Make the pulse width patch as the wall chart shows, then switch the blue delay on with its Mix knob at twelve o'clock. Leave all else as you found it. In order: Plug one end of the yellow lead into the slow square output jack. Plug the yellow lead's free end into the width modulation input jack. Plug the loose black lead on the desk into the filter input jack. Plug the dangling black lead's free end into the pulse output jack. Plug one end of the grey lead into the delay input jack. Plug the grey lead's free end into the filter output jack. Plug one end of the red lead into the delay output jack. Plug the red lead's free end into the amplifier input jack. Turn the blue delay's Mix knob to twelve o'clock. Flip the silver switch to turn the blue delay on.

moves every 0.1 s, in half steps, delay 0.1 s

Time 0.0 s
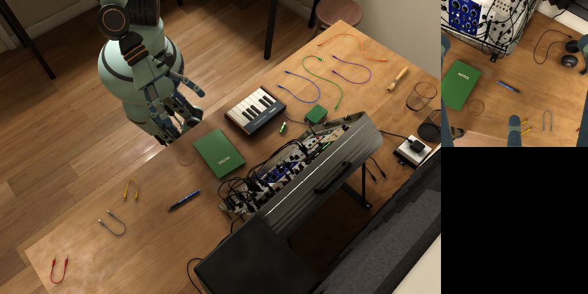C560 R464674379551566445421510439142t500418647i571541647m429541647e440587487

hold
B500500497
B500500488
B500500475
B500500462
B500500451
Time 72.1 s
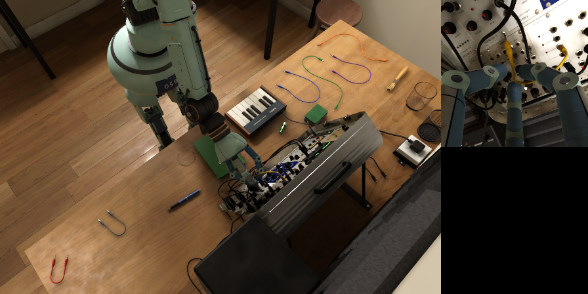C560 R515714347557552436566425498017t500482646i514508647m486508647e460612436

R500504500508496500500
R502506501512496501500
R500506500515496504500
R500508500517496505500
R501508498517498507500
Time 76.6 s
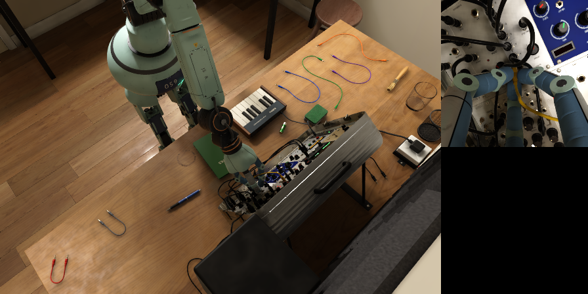C560 R518729349545578457582445486005t500491647i507508646m490506647e464618432

Rt500507496i493492495m510494494
Rt500514492i485487489m518490488
Rt500518490i481484485m523487484
Ri482485486m522488485
hold
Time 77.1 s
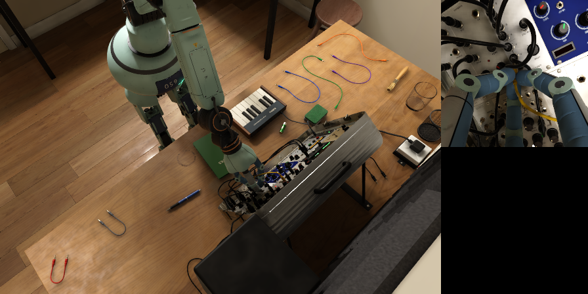C560 R518729349545578457582445486001t500492646i504508645m491504646e464618432

hold
hold
hold
hold
hold
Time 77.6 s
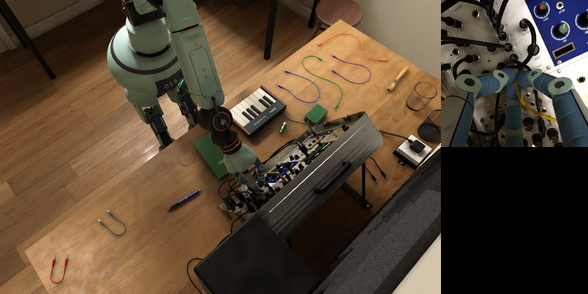C560 R518729349545578457582445487001t500493646i504508645m491504646e464618432

hold
R498496501502498499500
R495490503504494495500
R494486500504494493500
R494482500504496493500t500511494i489488492m516492491
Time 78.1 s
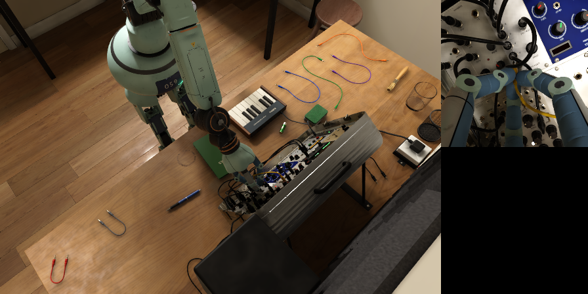C560 R517727350549578461581443488001t500492646i504508645m491503646e462617432

R494482500502496494500
R492484500500496494500
R492484498498496493500
R492484498496498493500
R492486500492500490500
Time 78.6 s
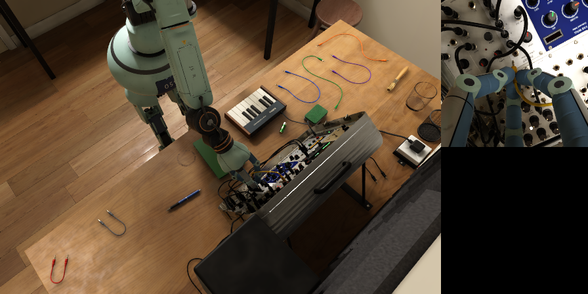C560 R515722349555574461578438491002t500492646i505507646m491503647e459615432

R494490500487502486500
R494492498483504485500
R492494498483504485500
R492492498481506485500
R493492496478508484500
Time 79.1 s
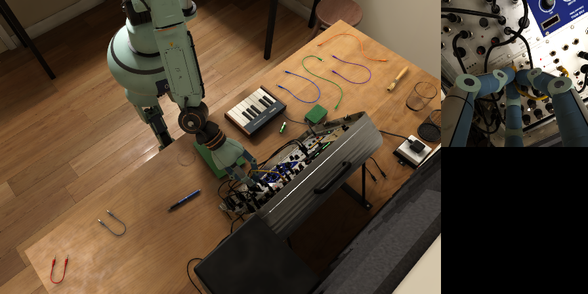C560 R514719349562560450568427498002t500492646i505507646m491503647e458614432

R491492494475508485500
R491492494477510485500
R493492494480510488500
R496494493482510491500
R498496493484510491500
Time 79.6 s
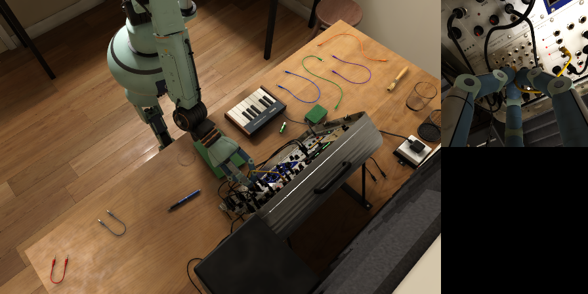C560 R512717347563541434560420508001t500492646i505507646m492503647e459616431

R500498494486512492500
R500498492490510497500
R503500490496510501500
R503502490498510501500
R504502493498508501500
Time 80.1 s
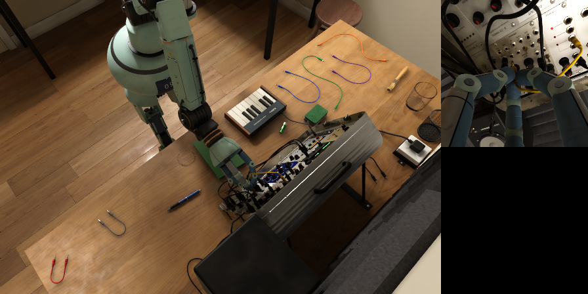C560 R512716344557534425559420509001t500492646i505507646m492503647e462619430

R504500495
R501500498500502500500
hold
hold
hold
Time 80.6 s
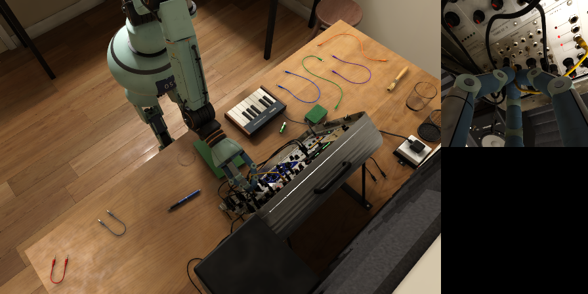C560 R512716344556534424559420508001t500492646i505507646m492503647e463619430

R502502499
R505506497
R507508496499500502500
R507506496
R505504497
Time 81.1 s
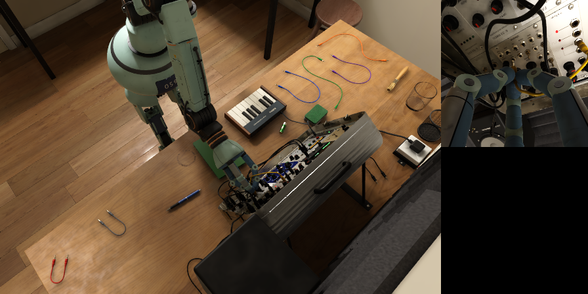C560 R514718343555534424560420508001t500492646i505507646m492503647e464620429

R503502497
R504500495
R504500495
R504502495
R504502495
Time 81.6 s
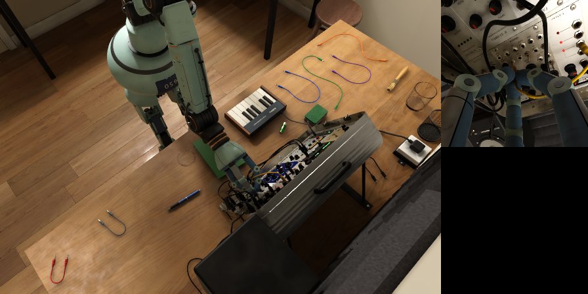C560 R514718341555534424560420508001t500492646i505507646m492503647e464621429

R504502495
R506504493t500514492i486488489m518491488
R506506491502500501500t500516491i484486487m520490486
R509508490t500517490i482485486m522489485
R509508488
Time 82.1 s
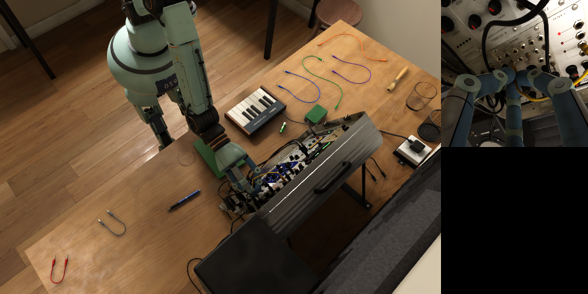C560 R515718340555534424560420508001t500493646i504508645m491503646e464622428

R500502500t500514492i485485488m520490487
Rt500515492i484484487m521490486
Rt500515491
hold
hold
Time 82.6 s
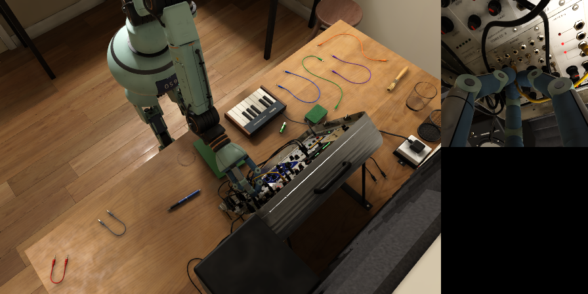C560 R515718341555534424560420507001t500493646i504508645m491503646e464621428

hold
R503502497t500516491i483484486m522489485
R506504493
R508508492
R509510490
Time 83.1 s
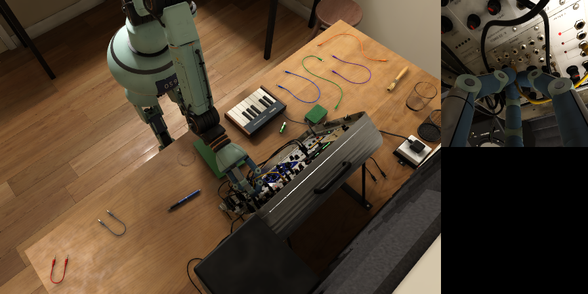C560 R515718340555534424560420508001t500493646i504509645m491503646e464622428

R509512488
R511512489
R511514489
R511514489
R511516489
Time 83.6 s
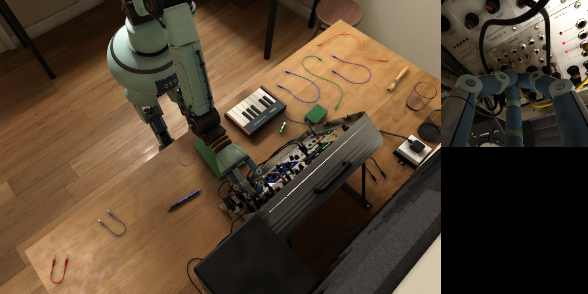C560 R516718339555534424560420508002t500496644i502512645m490502647e465623428

R511514489
R511514489
R511516489t500505497i491481490m517495490
R511516489t500501500i497484495m511499495
R506512491
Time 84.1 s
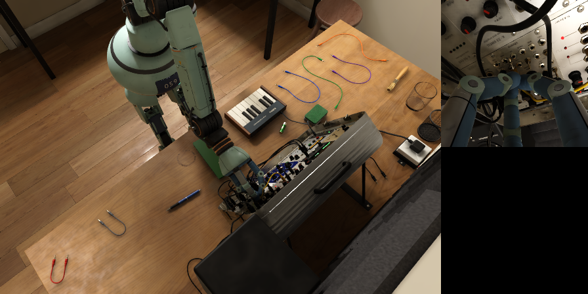C560 R518720338555534424560420508000t500500642i500511645m490501646e466624427

R505510491i496487495m513497493
Rt500501500i495486494m515496492
Rt500502499i494486493m516495491
Rt500503499i493485493m517495491
Ri492484492m518494490
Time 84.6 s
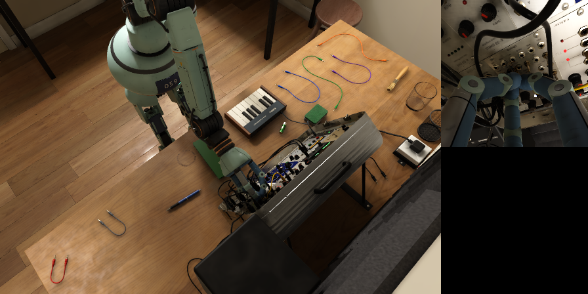C560 R518720338556534424560420508000t500501641i500511645m490501646e466624427

Rt500504498i491484491m519493489
R500508494i490483490m520493488
R496504499t500505497i489483489m521492487
R493500504t500506497i488482488m522492486
R492498508
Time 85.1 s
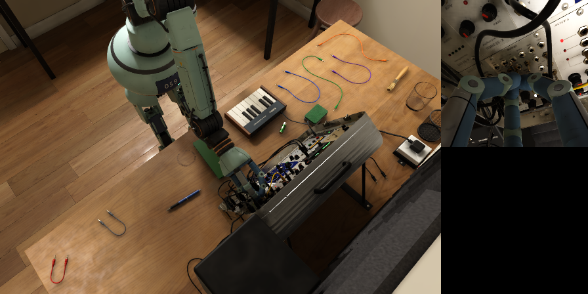C560 R518720338556534424560420508000t500500642i499510644m490501646e465624427

R488494513
R485492517t500508495i489483488m523491485
R488494515t500509495i488482488
hold
hold
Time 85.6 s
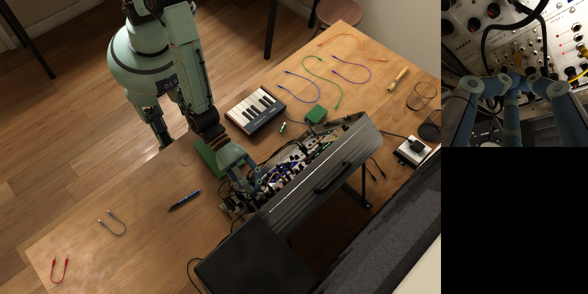C560 R515718342555534424560420507000t500499643i498510644m490500646e464621429

hold
R498498506t500510494
R495496511
R496496507498500499500
hold
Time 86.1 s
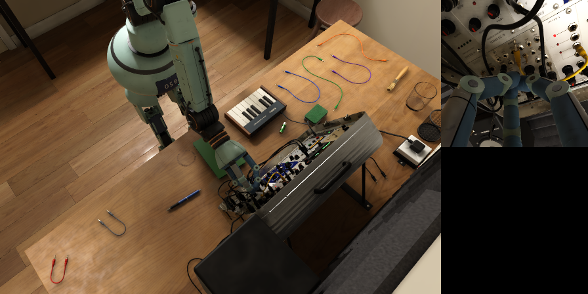C560 R514718343555534424560420508000t500499643i498510644m490500646e464620430

R500502500
Rt500507496i491484491m521494488
Rt500501500i499490497m512499495
Rt500496502i505494501m505503499
R496496505t500494502i504499501m503502499
R491492512t500490502i507502501m499505499
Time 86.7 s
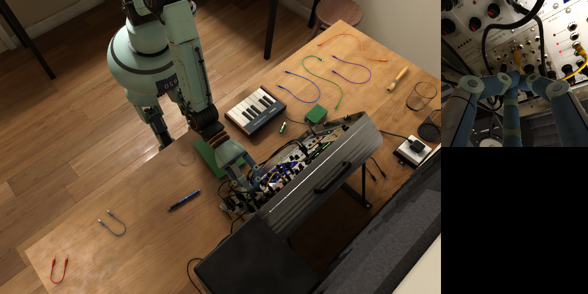C560 R514718343555534424560420508000t500497644i501509645m489500647e464620430

R489488516498496506500t500485502i512505501m494508500
R494488513496490515500t500486501i514502501m493508500
R499488510496486524500t500491501i511500501m494506501
R502486509494480531500
R502484509492478535500t500499501
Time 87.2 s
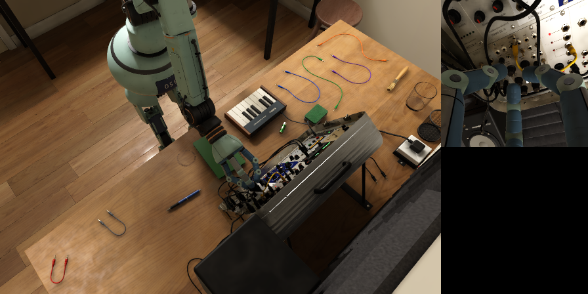C560 R513715347557539427569429516022t500481646i515511646m483509647e461614434

R502486509493480533500
R502488507495484526500i500499500
R503492505497488518500t500501500m501500499
R501494502497492512500
hold
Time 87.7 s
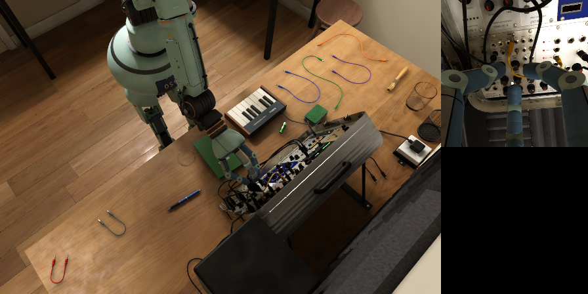C560 R514712349556550434581449531023t500480647i516510646m483510647e459610438

hold
hold
R503500497494496507500t500502499i498498499m502498499
R506498493488490513500t500507497i491494496m509495496
R509496488482482522500t500503499i497498499m503498499
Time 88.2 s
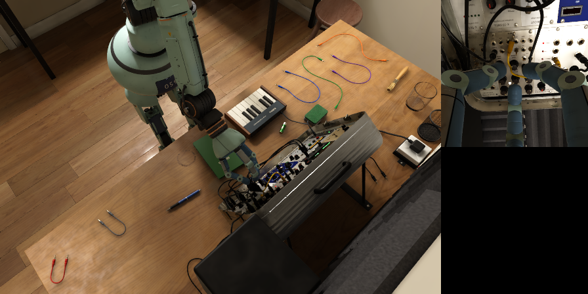C560 R514712348556550434582454535020t500482646i516509646m485509646e459610438

R511496484475476531500t500507497i490495495m509495495
R511494482473476532500t500498502i503502502m497502502
R513494483473476532500t500502500i496498499m503498499
R510496486476480527500t500495502i505503503m494503503
R509498488483486518500t500498501i504502502m496502502
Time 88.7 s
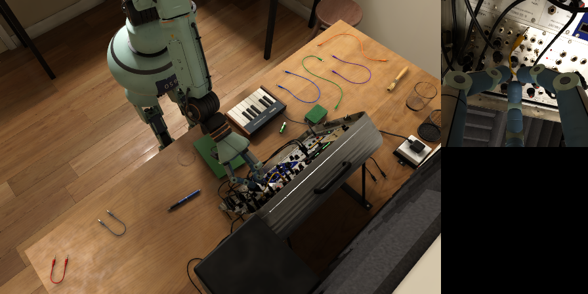C560 R517710344556550434580488559009t500486645i510506644m490506644e460612436

R509502488492492508500
R512510487497498503500
R512512487
R511508489
R506506493
